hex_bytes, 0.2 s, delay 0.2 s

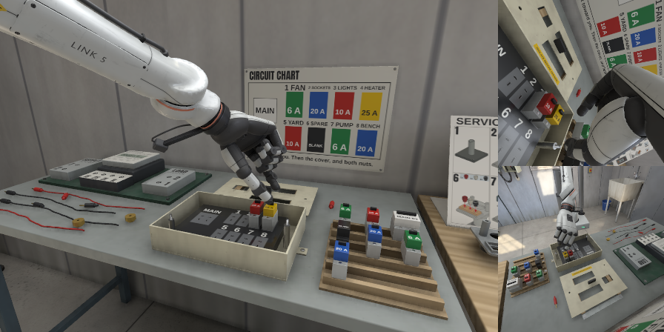R 45 237 584, 53 83 -15, 33 -4 94, 29, tips 21 31 177, 22 99 179, 9 63 93, -15 59 83, -32 58 75. Base. Camera 1189, 0 30 95, 100 1 0

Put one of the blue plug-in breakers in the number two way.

6496DA90B8128117E5BE98008008008008008008007F78238008058227F780681C800800800
